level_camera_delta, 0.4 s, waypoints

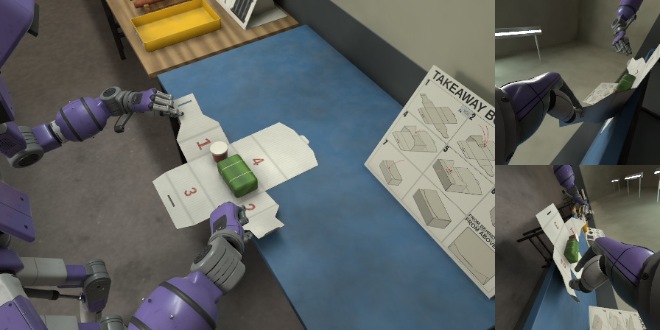R -65 774 501, 44 80 41, -42 -21 88, 10, tips 15 29 125, 15 64 126, 7 44 74, -10 40 66. L -253 792 906, 93 36 -9, -27 83 49, 0, tips 16 -39 124, 17 -52 125, 6 -45 64, -10 -43 57. Base. Camera 867, -5 75 66, 100 7 0

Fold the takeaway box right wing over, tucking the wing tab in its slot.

R501518492557507517501t500500500i500500500m500500500r500500500 L500500500501500501500t501494498i501506498m500500500r500500500 B501500500
